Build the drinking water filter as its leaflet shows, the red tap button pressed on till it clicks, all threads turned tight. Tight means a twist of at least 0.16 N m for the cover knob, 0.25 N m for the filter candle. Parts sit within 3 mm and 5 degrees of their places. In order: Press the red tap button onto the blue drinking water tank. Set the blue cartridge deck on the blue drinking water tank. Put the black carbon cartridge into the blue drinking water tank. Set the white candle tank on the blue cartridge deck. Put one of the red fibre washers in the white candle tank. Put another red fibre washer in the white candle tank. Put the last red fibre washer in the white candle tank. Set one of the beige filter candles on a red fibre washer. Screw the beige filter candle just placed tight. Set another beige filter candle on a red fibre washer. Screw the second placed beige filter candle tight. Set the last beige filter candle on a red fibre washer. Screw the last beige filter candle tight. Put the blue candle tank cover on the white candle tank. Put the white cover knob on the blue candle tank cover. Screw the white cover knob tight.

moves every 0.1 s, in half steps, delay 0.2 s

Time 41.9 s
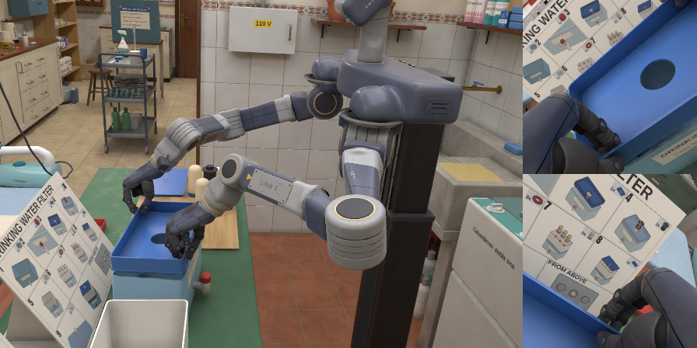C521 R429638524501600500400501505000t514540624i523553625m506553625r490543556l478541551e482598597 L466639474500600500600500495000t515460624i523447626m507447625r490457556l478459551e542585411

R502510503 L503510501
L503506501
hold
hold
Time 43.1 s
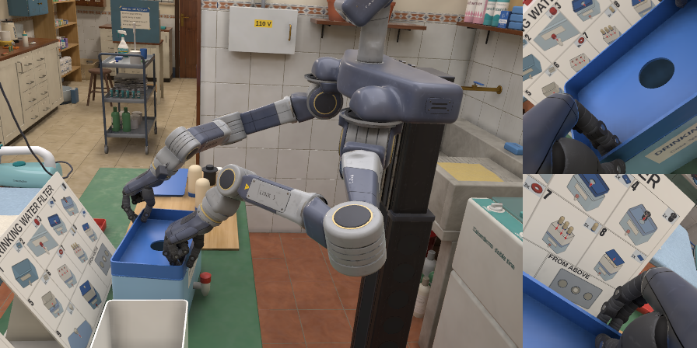C521 R428643524500600500400500506007t514536623i523557625m506557624r490543556l478541551e483600597 L466643474500600500600500494005t515464624i523447627m507443625r490458556l478459551e543587412

R504490502r500499506l500499503 L502490503i500496499r500501504e496490498
R501480502l500500502 L501480502i500501500r500500503e494486499
R501460502500498500500r500499505 L505466497r500500502l500500502e501476494
R503444505t501496500i501505501m501505501r500500502l501500502 L510450494r500500502e510466489
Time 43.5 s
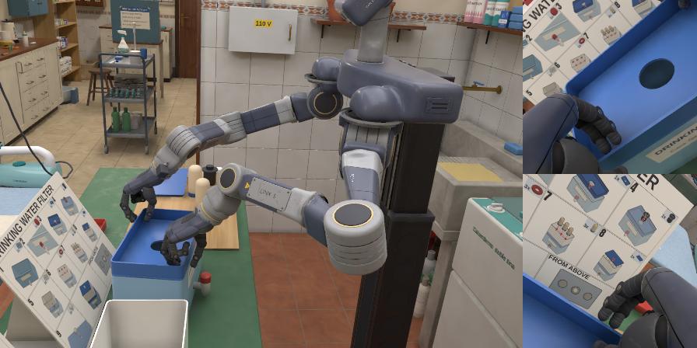C521 R429642524500600500400500506020t514529624i523564625m506564625r490541562l478539555e482600597 L466642474500600500600500494021t515471624i523434625m507436625r490460561l479461556e543587411

R507440522500496500500t501488500i501513501m501513501r500500502 L519434481500504500500r500500502l500500502e526458489
R512448542500494500500i500511500l500500502 L525424468498508501500r500500502e545450486
R517470569500492500500t500493500l500500502e514494567 L532418461498510501500r500500502l501500502e564446486
R522492592500492500500e529508588 L536414456500510500500r500500502e574452489
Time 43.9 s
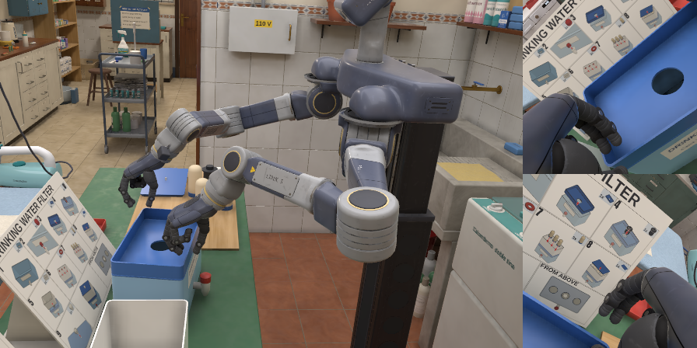C521 R429630527500600500400500503036t515522625i524572626m507572626r490540566l479539557e481595599 L468630471500600500600500492020t515471624i524435625m507436625r490460564l478461558e546580409

R522504604500492500500i500501500e543520596 L537414453500510500500e575460496
R523508608500492500500e554524594 L537414453500510500500e569470501
R523510608499492498500e564522592 L536414452502510499500e561478504
R525512607499492498500e572520585 L536416452501510497500
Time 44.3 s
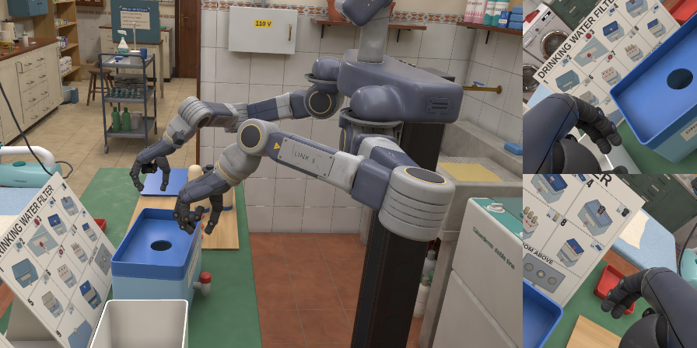C521 R433629547500600500400500497044t515517625i523576625m507577626r490540566l479539559e487596617 L476611461499600499599501484020t515471624i524435625m507436625r490460566l479461559e562569408

R525510607500492500500e579518578 L534420453499510498500
R525510607500490500500e584516570 L530428458500510500500
R523510608500492500500e588514561 L523446469
R523510608500492500500e589512553 L516466480500504500500
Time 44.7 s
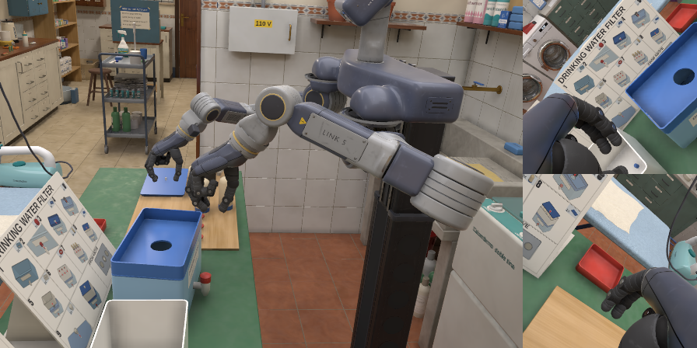C521 R438631571500600500400500491044t515517625i523576625m507577626r490540566l479539559e503601636 L484593450499600499597500477020t515471624i524435625m507436625r490460566l479461559e575565409

R525510607500492500500e589508544 L508484490
R525512607502492499500e585506534
R523510608502492499500e582504526
R523510608500492500500e579502521
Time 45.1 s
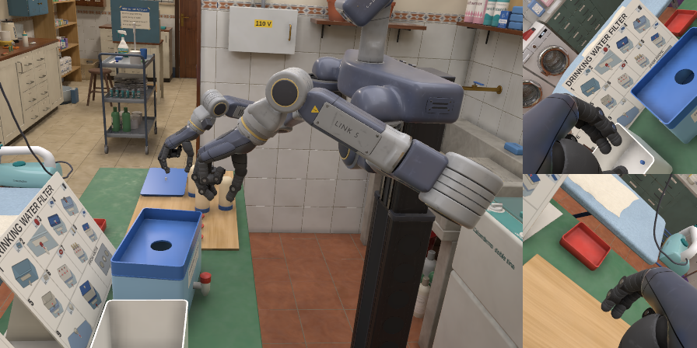C521 R443634595500600500401500485044t515517625i523576625m507577626r490540566l479539559e523604649 L486587446499600500597501474020t515471624i524435625m507436625r490460566l479461559e578564410

R525510607500492500500e571500515
R525510607500492500500e562500508
R525508607500492500500e554496507
R525510607500492500500
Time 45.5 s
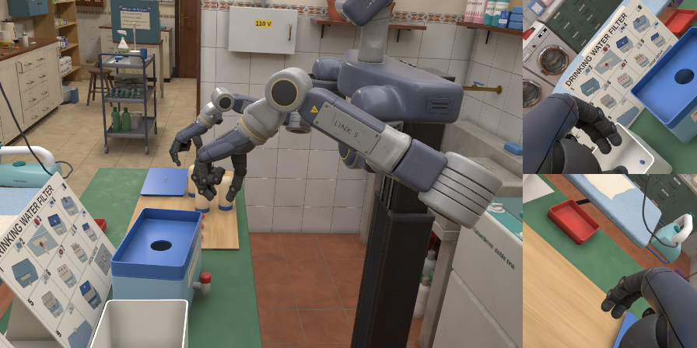C521 R448636619500600500402500479044t515517625i523576625m507577626r490540566l479539559e541605654 L486587447499600500597501474020t515471624i524435625m507436625r490460566l479461559e578564410

R525510607500490500500
R525510607500490500500
R523510608503492501500e515490505
R525510607502492499500e507484507
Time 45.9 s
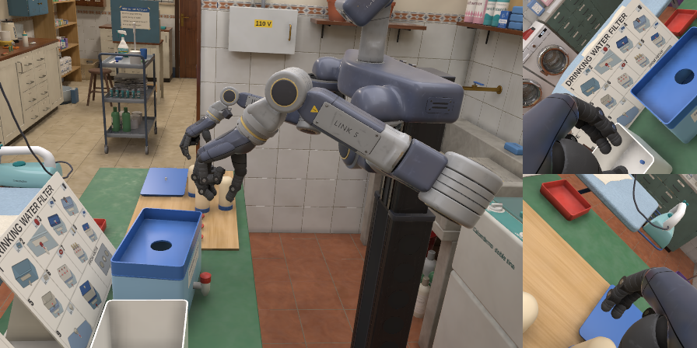C521 R452639642500600499404500472044t515517625i523576625m507577626r490540566l479539559e551605654 L486587447499600500597501474020t515471624i524435625m507436625r490460566l479461559e578564410

R525510605500492500500e499488506
R522516599501492502500e493490504
R518528581503492501500
R513538555502492499500
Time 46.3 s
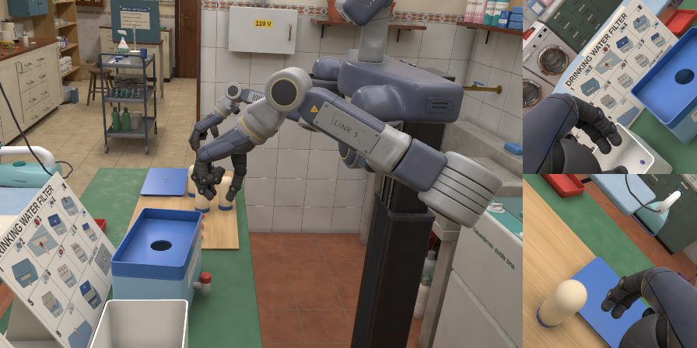C521 R457641663500600499406500467044t515517625i523576625m507577626r490540566l479539559e553603655 L486587447499600500597501474020t515471624i524435625m507436625r490460566l479461559e578564410

R509540530
R505532511500498500500
R501518502
R502504499
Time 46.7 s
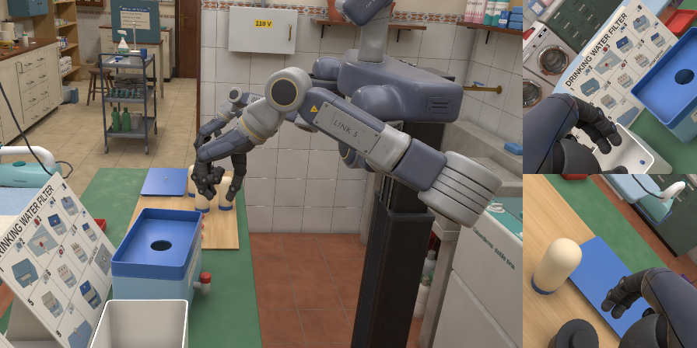C521 R459650677500600500407500462044t515517625i523576625m507577626r490540566l479539559e550603655 L486587447499600500597501474020t515471624i524435625m507436625r490460566l479461559e578564410

hold
hold
hold
hold
R501498497
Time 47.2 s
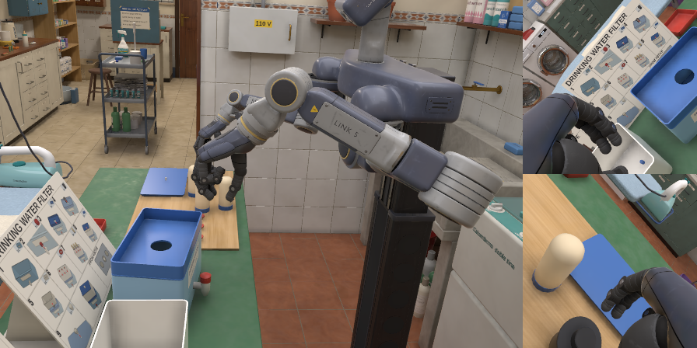C521 R459651677500600500408500462044t515517625i523576625m507577626r490540566l479539559e550604655 L486587447499600500597501474020t515471624i524435625m507436625r490460566l479461559e578564410

hold
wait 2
R503512498500498500500
R506526499
R504538500 L502500499
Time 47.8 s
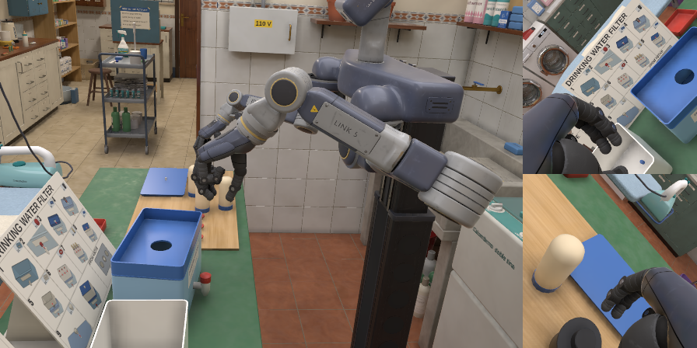C521 R459651677500600500408500462044t515517625i523576625m507577626r490540566l479539559e550604655 L486587447499600500597501474020t515471624i524435625m507436625r490460566l479461559e578564410

R504542500t500504500i500497500m500496499
R503536501t500505499i500498500m500497499r500500499
R503524501t500503500i500497500m500497500r500500499
R502510499t500504500m500498500
